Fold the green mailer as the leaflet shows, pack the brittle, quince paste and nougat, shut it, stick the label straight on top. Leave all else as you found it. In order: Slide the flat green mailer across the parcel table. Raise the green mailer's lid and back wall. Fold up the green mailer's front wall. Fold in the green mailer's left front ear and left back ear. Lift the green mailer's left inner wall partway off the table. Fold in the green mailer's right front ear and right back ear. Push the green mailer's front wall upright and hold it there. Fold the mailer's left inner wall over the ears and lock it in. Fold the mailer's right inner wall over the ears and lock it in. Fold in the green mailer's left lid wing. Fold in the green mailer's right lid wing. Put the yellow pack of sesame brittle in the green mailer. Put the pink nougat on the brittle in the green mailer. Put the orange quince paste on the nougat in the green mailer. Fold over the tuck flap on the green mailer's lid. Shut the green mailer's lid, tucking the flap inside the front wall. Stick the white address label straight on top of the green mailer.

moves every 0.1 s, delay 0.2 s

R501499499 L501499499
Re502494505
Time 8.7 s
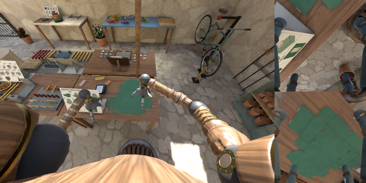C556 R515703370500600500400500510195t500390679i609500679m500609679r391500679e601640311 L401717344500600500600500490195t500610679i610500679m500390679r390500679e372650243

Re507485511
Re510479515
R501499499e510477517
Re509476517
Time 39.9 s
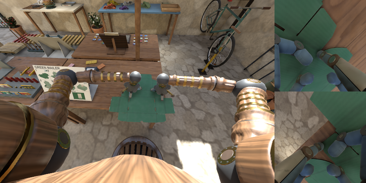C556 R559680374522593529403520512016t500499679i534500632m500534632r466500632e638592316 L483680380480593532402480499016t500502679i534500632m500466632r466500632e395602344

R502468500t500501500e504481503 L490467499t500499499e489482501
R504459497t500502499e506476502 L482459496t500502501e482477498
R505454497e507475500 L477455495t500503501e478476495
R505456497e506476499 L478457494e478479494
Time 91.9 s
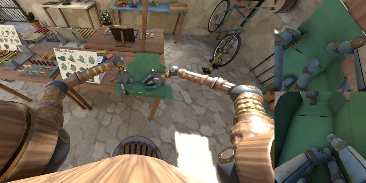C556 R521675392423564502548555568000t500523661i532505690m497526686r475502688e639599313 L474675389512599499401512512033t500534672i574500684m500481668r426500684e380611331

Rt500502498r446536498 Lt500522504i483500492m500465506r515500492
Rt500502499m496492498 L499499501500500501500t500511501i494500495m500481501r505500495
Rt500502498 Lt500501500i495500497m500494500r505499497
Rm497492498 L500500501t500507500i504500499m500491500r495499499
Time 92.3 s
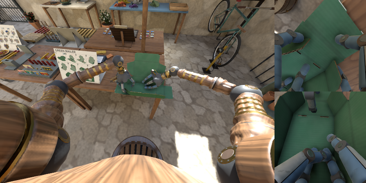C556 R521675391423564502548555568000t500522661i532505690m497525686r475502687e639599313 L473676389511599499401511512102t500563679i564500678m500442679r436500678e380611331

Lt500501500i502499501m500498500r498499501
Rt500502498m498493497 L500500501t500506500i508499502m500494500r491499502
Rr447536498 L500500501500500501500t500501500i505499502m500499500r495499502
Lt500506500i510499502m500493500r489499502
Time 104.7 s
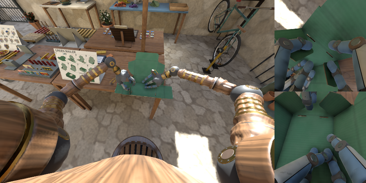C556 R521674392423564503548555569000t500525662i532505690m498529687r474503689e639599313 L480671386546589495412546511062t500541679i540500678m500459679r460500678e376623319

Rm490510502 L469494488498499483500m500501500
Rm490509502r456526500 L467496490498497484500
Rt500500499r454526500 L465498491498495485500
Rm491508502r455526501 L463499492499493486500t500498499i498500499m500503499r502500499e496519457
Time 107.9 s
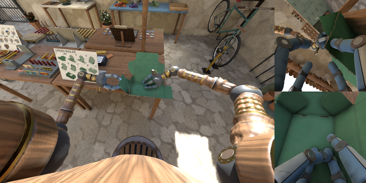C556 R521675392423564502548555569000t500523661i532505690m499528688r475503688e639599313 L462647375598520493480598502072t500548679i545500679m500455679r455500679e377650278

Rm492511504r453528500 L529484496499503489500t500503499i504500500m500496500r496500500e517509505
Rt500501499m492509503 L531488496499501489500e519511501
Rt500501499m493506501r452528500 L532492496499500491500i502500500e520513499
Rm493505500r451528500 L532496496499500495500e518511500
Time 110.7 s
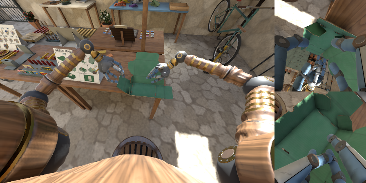C556 R533652387434574490503516599000t500528659i532505690m499537690r467504690e643585313 L465635380555583491428553545079t500550679i549500679m500450679r451500679e360610309

R520499494510485497500 L532507501507510514500
R520499493510485497500m500498500 L532507500507510515500
R519499493510485497500 L532507500507510515500e532474538
R519499493510485497500 L531507500507509514500e535474536
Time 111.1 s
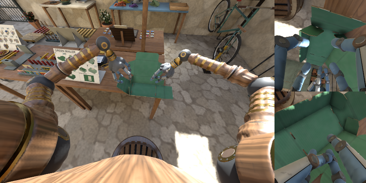C556 R542652385439579488481501598000t500528660i532505690m499536690r468504690e646583310 L478638381534594493427532560079t500550679i549500679m500450679r451500679e369599326

R519499494510485496500m500496499 L521505499505506509500
R519499494510486496500e504493497 L509501499503503504500
R518498493510486497500e505494495
R518498493510485497500e505497494
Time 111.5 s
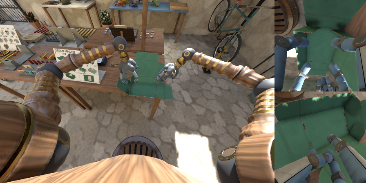C556 R550652382446583487459487590000t500528660i532505690m499536690r468504690e648581307 L488641381517599498430514570079t500550679i549500679m500450679r451500679e381589340

R519499493510485497500e505497494
R519500493510485497500
R520499494510486496500
R519499494510486496500
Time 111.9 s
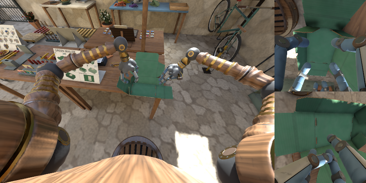C556 R559652380452587489439476576000t500528660i532505690m499536690r468504690e652579303 L488641382517599498431513571079t500550679i549500679m500450679r451500679e382588341

R519499493510485497500
R518499493510485497500e507496490
R519499493510485497500
R519499493510485497500
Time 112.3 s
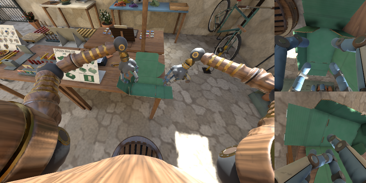C556 R568652377458591493423469556000t500528660i532505690m499536690r468504690e656578297 L488641382517599498431513571079t500550679i549500679m500450679r451500679e382588341

R519498493510486497500
R519499493510486497500
R519499493510485497500m500498499e507498486
R519499493510486496500t500500499e507496486
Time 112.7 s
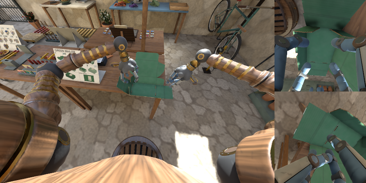C556 R577651375463593499412465532000t500528660i532505690m499536690r468504690e660577290 L488641382517599498431513571079t500550679i549500679m500450679r451500679e382588341

R513499495507490497500
Rm500501500
Rt500501500m500498500
Rt500502499
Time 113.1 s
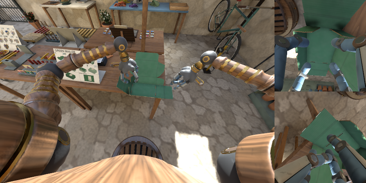C556 R584652373466594504407466512000t500527659i532505690m499535690r468504690e664576283 L488641382517599498431513571079t500550679i549500679m500450679r451500679e382588341

hold
Rt500502499
Rm500498500 L499499498
L498499498
L497499498
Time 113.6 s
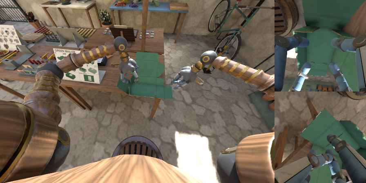C556 R584652373467594504407466512000t500528659i532505690m499536690r468504690e664576283 L488641382517599498431513571079t500550679i549500679m500450679r451500679e382588341

Rt500501499m500496499 L498499498
Rm500495499
hold
R500499499t500500499m500497499 Lt500499500
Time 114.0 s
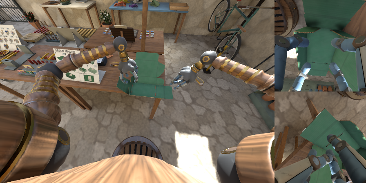C556 R584652373467594504407466512000t500529660i532505690m499537691r468504690e664576283 L487641381517599498430513571079t500550679i549500679m500450679r451500679e381588341

Lt500490502i498499502m500502502r502500502
Rt500498501 Lt500467502i499498507m500501507r501499507
Rt500497503m500499500 Lt500443493i493496510m499507510r506497510
Rt500503498m500499500 Lt500434480i482496507m499519507r518497507
Rm500498500 Lt500452479i485497504m499515504r515497504
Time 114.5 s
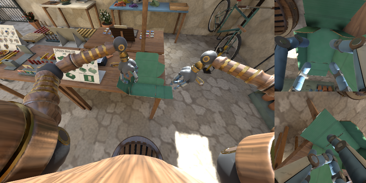C556 R584652373467594504407466512000t500528660i532505690m499536690r468504690e664576283 L487641381517599498431513571069t500539681i549499681m500451682r451500682e381588341

Rt500504497 Lt500475485i490498501r511499501
Lt500491493i494499500m500506500r506499500
Rt500501499m500496499 Lt500496496r504500500
Rr500499500 Lt500497497m500502500
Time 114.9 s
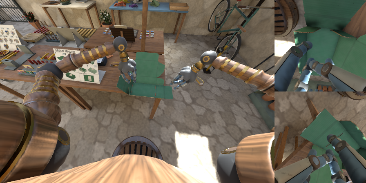C556 R584652373467594504407466512000t500528660i532505690m499537690r468504690e664576283 L487641381517599498431513571000t500474662i536495690m499464690r464497690e381588341

Rt500482513i514499502m501511501r486499502 Li498500500m500503500
Rt500443528i550498499m501547499r451498499 Lt500499499m500504499
Rt500405528i576496489m501574489r424497489
Rt500382505i590496472m501588472r410497472 Lm500504499
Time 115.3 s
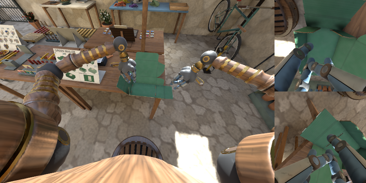C556 R584652373467594504407466512000t500526662i534505690m499537690r466503690e664576283 L487641381517599498431513571000t500473661i533495690m499463691r467496690e381588341

Rt500390476i563497474r436498474 Lt500499499m500503499
Rt500426469i537498479m500536479r463499479
Ri516499489m500515489r484500489
Rt500488490 Lm500502500
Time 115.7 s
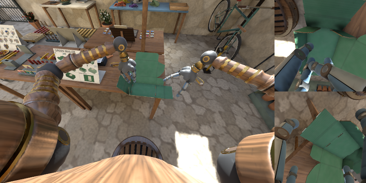C556 R584652373467594504407466512195t500401682i622501673m500623673r378500673e664576283 L487641381517599498431513571000t500473661i532495690m499465690r468496690e381588341

Lm500502500
R498501499500500499500 L501501499
R493517500500500493500 L514512499501504503500t500496497m500504499
R486535502499500486500e483497535 L529525499501508506500
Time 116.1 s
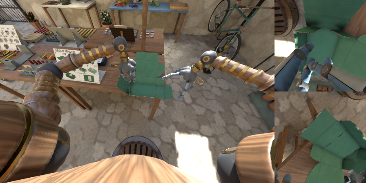C556 R584652373467594504407466512195t500364659i638500662m500637662r362500662e664576283 L487641381517599498431513571000t500473661i532495690m499464690r468496690e381588341

R481542504498500484500e477497544 L533534499501508506500t500498498
R479539504498500485500e473501545 L526537499502506505500
R474531503499500489500e473506540 L514538498m500503500
R470523502500500492500 L505538497501501501500t500498498
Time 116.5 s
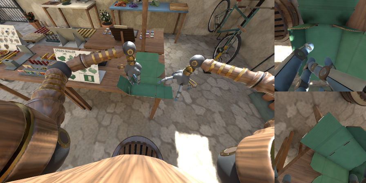C556 R580665375482598502402482512195t500364659i638500662m500638662r362500662e658575295 L497651381510599498436508577000t500472661i532495690m499464690r468496690e393590347

R470516501 L499536498t500499499
R474510502500499498500t500502502i498500501m500497501r503500501 L499532498t500499499m500503499
R482505501i497500502m500496502r504500502 L499526499501500499500m500501499e501512496
R489500501i498500501m500498501r501500501 L500520499t500499499m500501499
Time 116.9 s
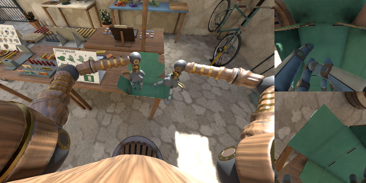C556 R568676376494600500401494513195t500364659i638500662m500638662r362500662e648578308 L501667381507600498438506579000t500473661i532495690m499463691r468496690e398597347

R494498500t500504504i495500502m500496502r505500502 L500515499t500497497m500503499
R497497499i495500502m500494503r505500503 L499512499t500496497m500502500
Ri495500502r505500502 L499511499t500496497m500502500
R499499500t500504504i495500503m500495503r505500503 Lt500499499
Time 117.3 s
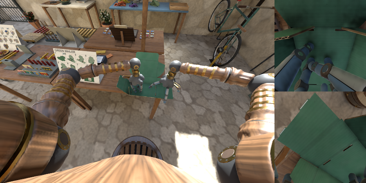C556 R563677377495600500401495512195t500366661i635500664m500634664r365500663e644579313 L501676381507600499438506579000t500473661i531494689m499464690r468497690e399601346

R499499501t500504504i495500503m500495504 L501511500t500499499i504501501m500504499
R499498501t500506505i495500504m500495504r506500504 Lm500505499
R499498500t500506504i494500504m500495504r500500499 Lt500498498i505502501
Rt500507505i493500505m500494504 L501510499502500498500i505503501
